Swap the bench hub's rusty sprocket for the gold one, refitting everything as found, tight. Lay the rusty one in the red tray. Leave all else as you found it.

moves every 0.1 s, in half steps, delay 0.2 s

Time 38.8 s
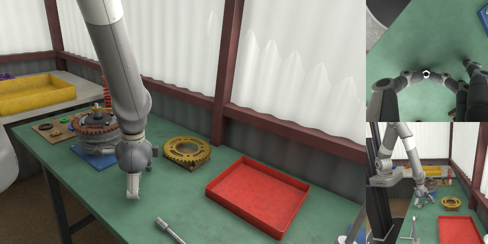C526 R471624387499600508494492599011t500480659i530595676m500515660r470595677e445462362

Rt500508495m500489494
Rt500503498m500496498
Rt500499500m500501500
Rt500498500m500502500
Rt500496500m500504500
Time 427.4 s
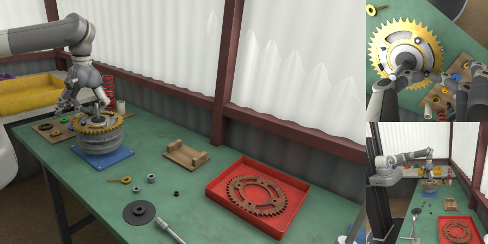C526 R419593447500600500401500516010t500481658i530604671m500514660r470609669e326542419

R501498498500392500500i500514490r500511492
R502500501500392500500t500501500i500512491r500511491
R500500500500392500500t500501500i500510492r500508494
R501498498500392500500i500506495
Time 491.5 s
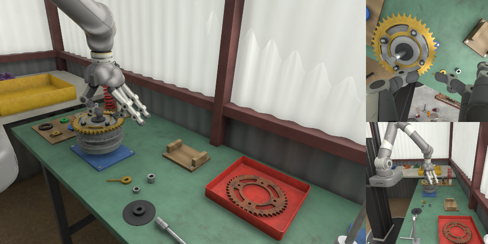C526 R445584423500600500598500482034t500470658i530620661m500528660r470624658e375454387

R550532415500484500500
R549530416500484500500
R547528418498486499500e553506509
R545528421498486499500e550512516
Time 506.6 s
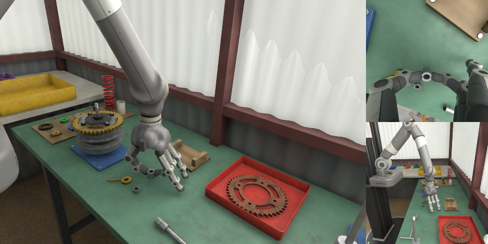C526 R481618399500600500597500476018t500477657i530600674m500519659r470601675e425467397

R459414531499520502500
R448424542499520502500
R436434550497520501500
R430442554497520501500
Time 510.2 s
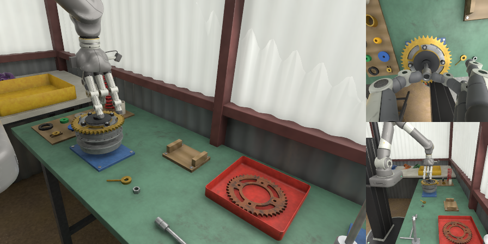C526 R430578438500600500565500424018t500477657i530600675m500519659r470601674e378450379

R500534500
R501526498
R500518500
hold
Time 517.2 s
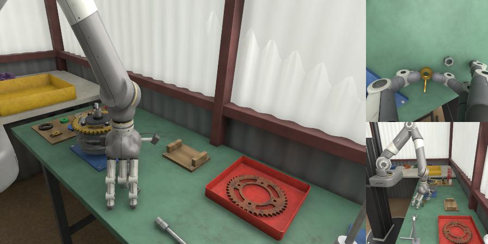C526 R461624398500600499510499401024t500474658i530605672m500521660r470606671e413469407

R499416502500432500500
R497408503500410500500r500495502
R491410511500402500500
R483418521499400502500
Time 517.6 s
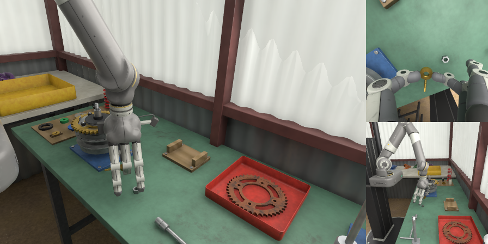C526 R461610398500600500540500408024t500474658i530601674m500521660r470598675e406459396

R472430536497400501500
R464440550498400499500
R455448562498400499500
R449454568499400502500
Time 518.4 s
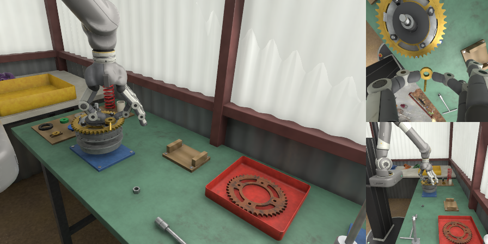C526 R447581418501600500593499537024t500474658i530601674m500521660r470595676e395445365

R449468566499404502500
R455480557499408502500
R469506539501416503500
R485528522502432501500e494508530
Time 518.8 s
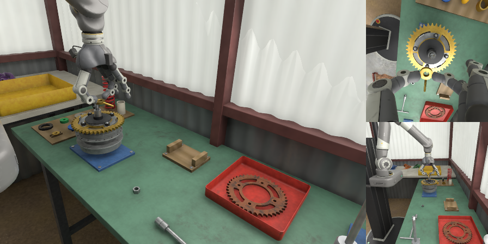C526 R435572433501600500542500591024t500474658i530601674m500521660r470595676e393445365

R495524507502462501500
R499508502500488500500
hold
R501500498
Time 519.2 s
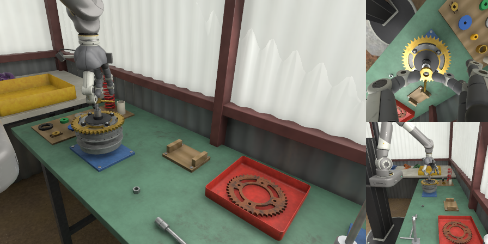C526 R430576439500600500493500600024t500474658i530601674m500521660r470595676e392446370

hold
R499502497502500501500
R501508498502498501500
R501512498500498500500
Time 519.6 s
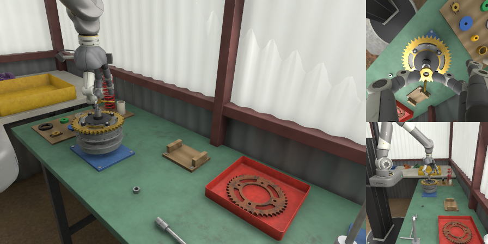C526 R430576439500600500492500600024t500474658i530601674m500521660r470595676e392446370

R500512500
R500506500
hold
hold
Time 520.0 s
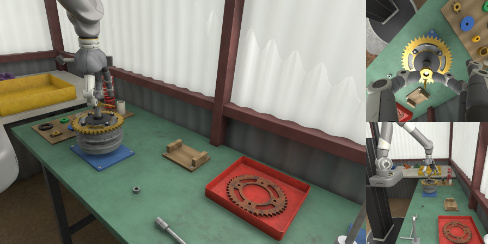C526 R430578439500600500491500600024t500474658i530601674m500521660r470595676e392447372

R500510500
R500522500
R501522498
R501516498
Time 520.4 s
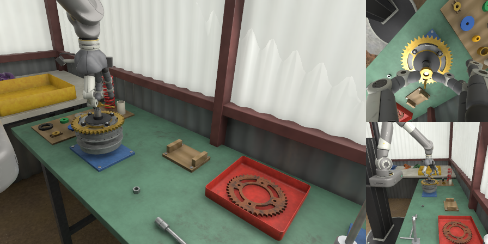C526 R430578439500600500491500600024t500474658i530601674m500521660r470595676e392447372

R501508498
hold
hold
Rt500506497m500489495r500499500
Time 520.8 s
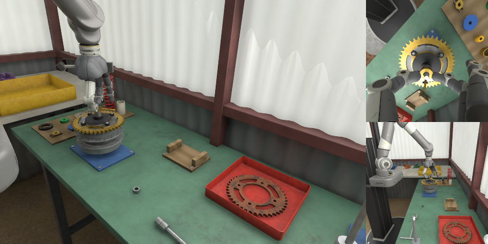C526 R430583439500600500491500600024t500474658i530601674m500521660r470595676e392448375

Rt500502499m500496498r500499500
Rt500499500m500501500r500501500
Rt500498500m500502500r500501500
Rt500496500m500504500
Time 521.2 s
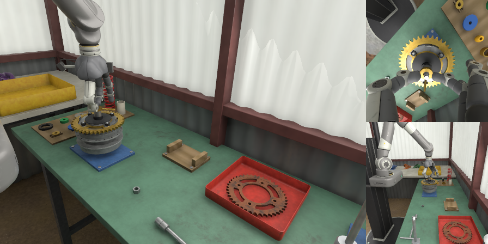C526 R430583439500600500491500600024t500474658i530601674m500521660r470594676e392448375

Rt500495500i500506497m500506500r500507497
Ri500513491r500517491
Rt500498500i500512492r500517490
R500496500t500503500i500507495m500498500r500515490
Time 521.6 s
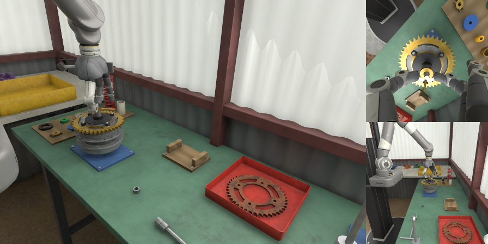C526 R430583439500600500491500600030t500471658i530602674m500525660r470597675e393448375

R500474500i500515488m500498500r500513490
R501450498r500511491
R511428485i500509492
R526422468i500505496
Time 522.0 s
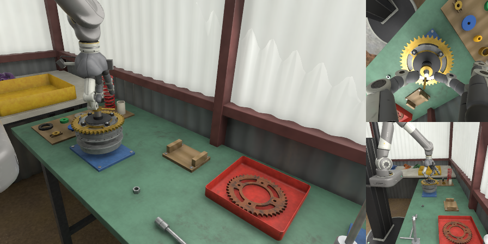C526 R430579439500600500491500600030t500472658i530616664m500526660r470619662e392447373

R547450444i500505496
R563484426r500501499
R568506418
R566514417
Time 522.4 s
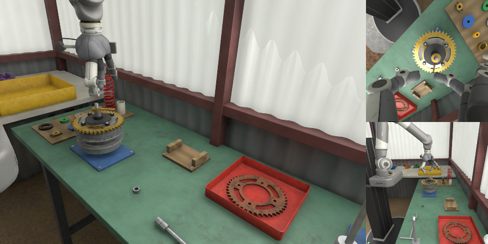C526 R438566429500600501491499600029t500473658i530622659m500525660r470624657e394444359

R566522419498502499500
R565530421
R562542424
R560554427
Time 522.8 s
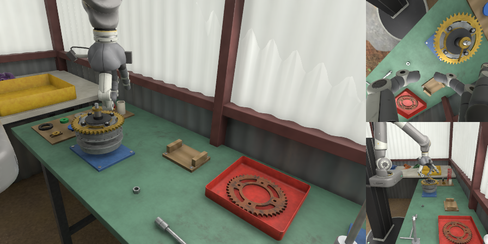C526 R452570411500600501492499600029t500473658i530624657m500525660r470624657e396443353

R553566435
R546576445e534518575
R538586455e545526585
R528596464e558534580
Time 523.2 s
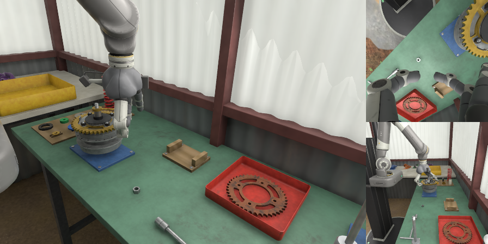C526 R465583396499600500492500600029t500473658i530625657m500525660r470624657e400445361

R520600473501502498500e569542569
R513598484
R507584492
R501562498
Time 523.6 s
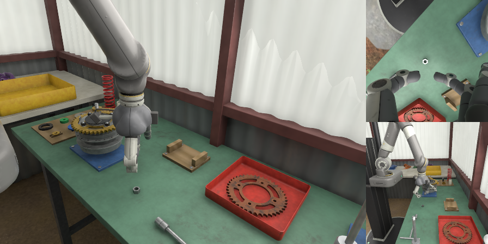C526 R471604388499600500493500600029t500473658i530625657m500525660r470624657e413452379

R500532500
R499508502
hold
hold
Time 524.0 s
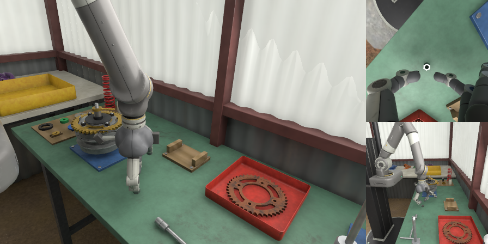C526 R472616387500600500493500600029t500473658i530625657m500525660r470624657e425459385

hold
hold
R498516499499502502500
R498530499
R500534500
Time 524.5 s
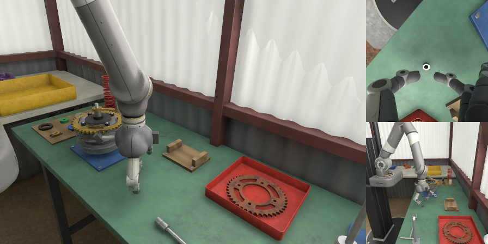C526 R472615388500600500493500600029t500473658i530625657m500525660r470624657e425459385

R500530500
R499524502
R500516500
R500508500
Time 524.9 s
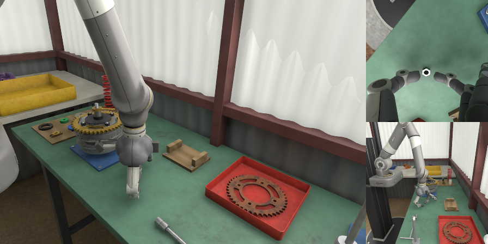C526 R471622388499600500494500600029t500473658i530625657m500525660r470624657e431463387

hold
hold
hold
Rt500505500m500495500
hold
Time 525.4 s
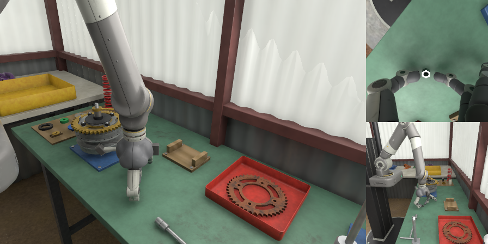C526 R471625388500600500494500600029t500473658i530625657m500525660r470624657e433465387

Rm500495500
Rt500503500m500495500
Rt500503500m500495500
Rt500503500m500495500
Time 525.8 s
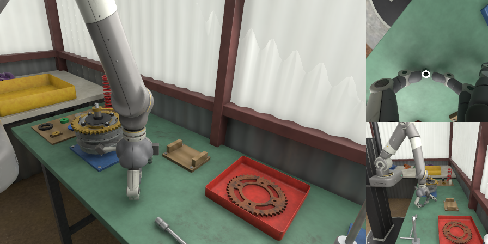C526 R471625388500600500494500600020t500477658i530625657m500520660r470624657e433465387

Rt500504500m500495500
Rt500504500m500495500
Rt500501500m500498500
Rt500502498i500498501m500495497r500498502
Ri500496503r500495504
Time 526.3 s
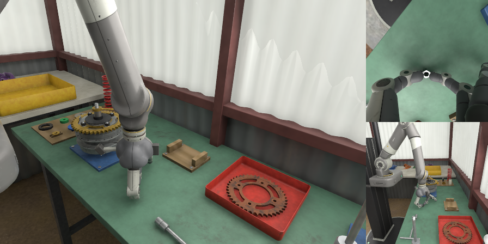C526 R471624388500600500494500600011t500480659i530625657m500515661r470624657e433464387

Rt500504498i500494505m500494497r500494505
R500498500t500505498i500494505m500493497r500493505
R500488500t500505497i500494505r500494505
R500472500t500506497i500492506m500492496r500494504
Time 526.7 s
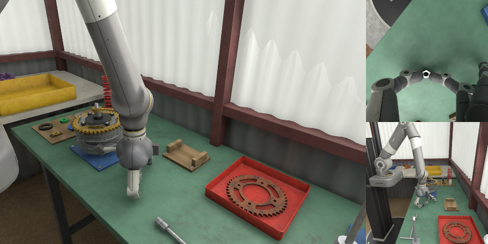C526 R471624388499600500494500600011t500480658i530620661m500514660r470620661e433465387

R498448499i500493505m500491495r500495504
R497426503500498500500i500494504m500490495r500493505
R494410508500494500500t500507496i500495503m500489494r500494504e420454474
R490402513498490499500i500494503m500488494r500493505
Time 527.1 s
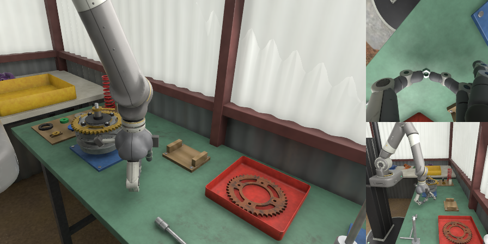C526 R471616388500600500493500600011t500480659i530611667m500514660r470613666e427461385

R483402521498486499500t500508496i500494503r500494504
R476406527499480502500t500509495i500494503m500487493r500494503
R470410535499470502500i500495503m500486493
R464416546497464501500i500495503m500485492r500496502
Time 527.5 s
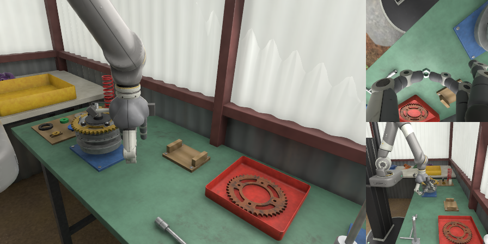C526 R468594391501600501484499599011t500480659i530604671m500514661r470605671e409450375

R456426555497458501500t500510494i500495503r500496502
R450436564499452502500i500496502m500485491r500495503
R445448570500448500500i500496502r500495502
R441456575500444500500
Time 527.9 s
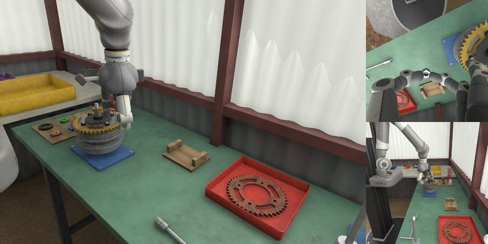C526 R461579400500600500461500592011t500480659i530599674m500514661r470600674e399444359

R437466576499440502500
R438474576499440502500
R438480578499440502500
R436486577500440500500
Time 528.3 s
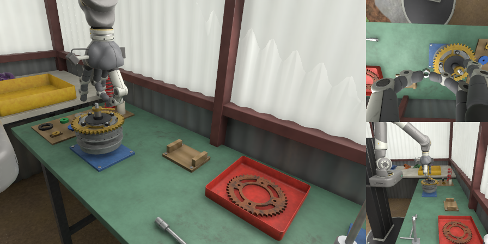C526 R446568418500600500422500562011t500480659i530596676m500514661r470595676e395443354

R440506573502436501500
R449530561501436503500
R469546539501450503500
R489548517502468501500
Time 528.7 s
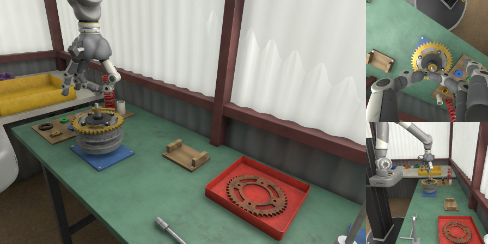C526 R432567435501600499402501518011t500480659i530596676m500514661r470595676e394444360

R499530502
R501510498502498501500
hold
hold
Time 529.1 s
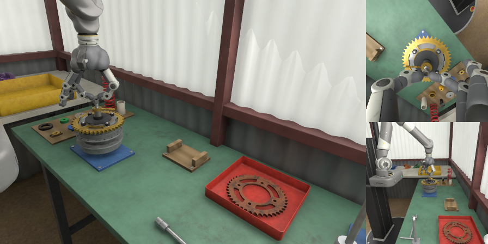C526 R430575439500600499400500498011t500480659i530596676m500514661r470595676e394446369

R500502500
R500504500
R500508500
R500512500
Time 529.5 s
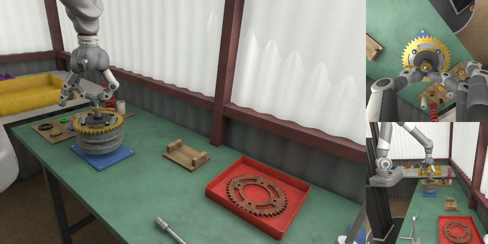C526 R429576439500600500400500498011t500480659i530596676m500514661r470595676e394446369

hold
hold
hold
R500506500
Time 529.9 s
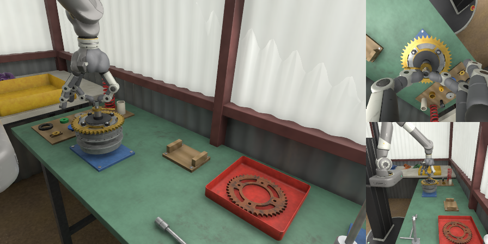C526 R429577439500600500400500498011t500480659i530596676m500514661r470595676e394446370

R500512500500506500500e493504512
R502510501500542500500
R502502501501580498500
R501502503500598500500
R502502501500600500500
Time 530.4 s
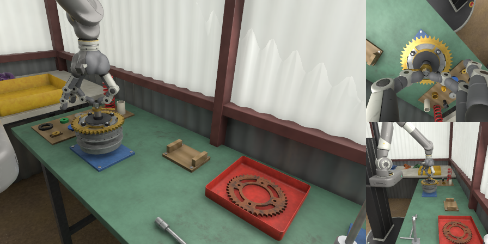C526 R429579439500600500401500512011t500480659i530596676m500514661r470595676e393447372

R502502501500600500500
R502502501500600500500
R502502501500600500500e485502509
R500502500500600500500
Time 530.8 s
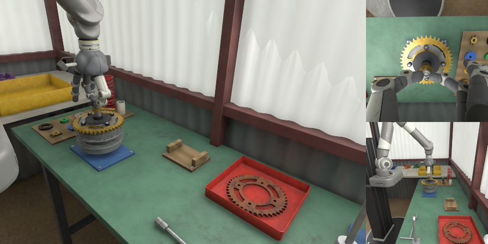C526 R430579439500600500436500577011t500480659i530596676m500514661r470595676e392447373

R500502500500600500500
R500502500500604500500
R501502498500606500500
R501502498500604500500e481504509
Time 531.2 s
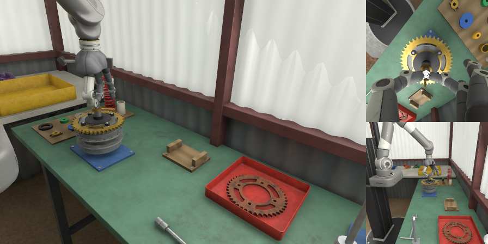C526 R430579439500600500507500600011t500480659i530596676m500514661r470595676e389447374

R501502498500604500500
R500502500500604500500
R500502500500606500500
R498502499500606500500e471506514
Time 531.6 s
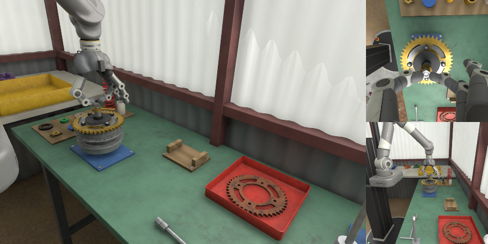C526 R430579439500600500577500564011t500480659i530596676m500514661r470595676e385448376

R498502499498604499500
R498502499498604499500
R498502499501604498500
R498502499501604498500e453518524
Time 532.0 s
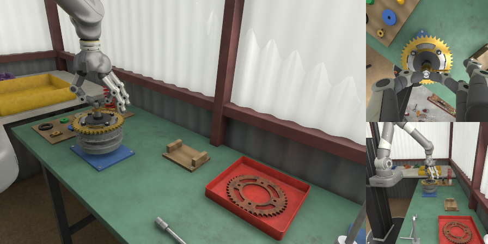C526 R430579438499600500599501489011t500480659i530596676m500514661r470595676e380449379

R498502499500604500500
R497502501500604500500
R497502501500606500500
R497502501500604500500
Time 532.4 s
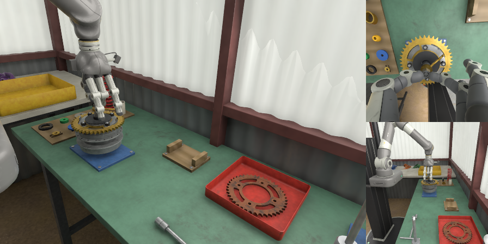C526 R430579438500600500561500421011t500480659i530596676m500514661r470595676e370453383

R499502502500604500500
R499502502499604502500
R499502502500576500500
R499502502500534500500
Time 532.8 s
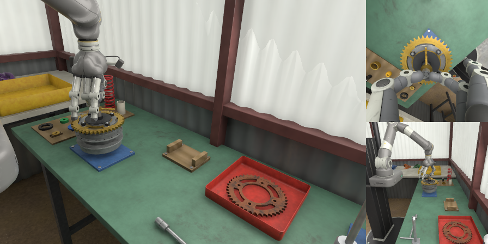C526 R430579438500600501495501400011t500480659i530596676m500514661r470595676e357461392

hold
hold
Rt500507496i500499500m500488494
Rt500502499m500496499
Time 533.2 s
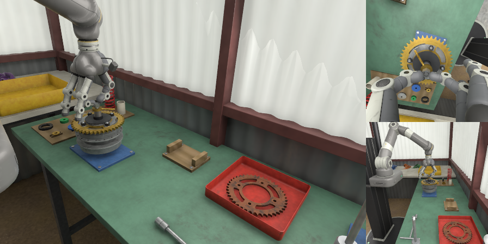C526 R430579438500600500451500413011t500480659i530596676m500515661r470595676e351467396

R500502500500496500500t500499500i500501500m500501500
R500502500500490500500t500497500i500501500m500502500
R502502501498454499500t500496500m500504500
R503500499498414499500t500495500i500502499m500506500r500502499
R503500499500398500500t500498500i500515492m500506500r500514493
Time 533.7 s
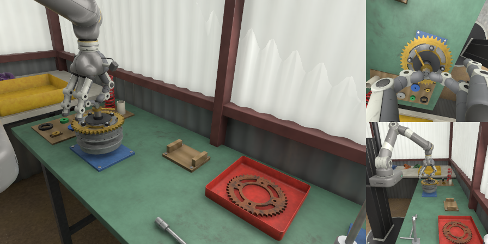C526 R430579438500600501453501412012t500480658i530596676m500515660r470595676e351467396

R503500499501396503500i500519489m500504500r500520489
R502500501499396502500i500518489m500501500
R502498501500398500500i500514490r500515489
R500498500500398500500t500501499i500510492r500511491
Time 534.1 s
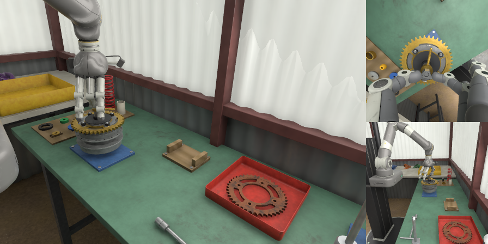C526 R430580438500600500515500401022t500476658i530604672m500521661r470603672e364457388

R500500500500396500500i500506494
R501500503500396500500r500505496
R501500503500398500500i500503497
R499500502500398500500i500503497
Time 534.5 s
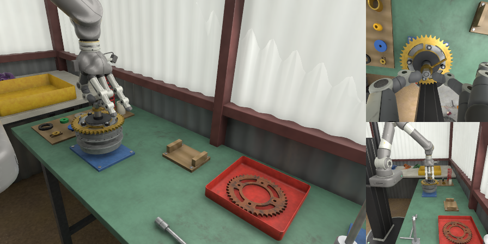C526 R430579438500600500587500451022t500476658i530622659m500521661r470622659e376451381

R500498500500398500500i500503497e524494488
R500498500499398502500i500503497
R499500502499396502500i500503497
R499500502500398500500i500506495
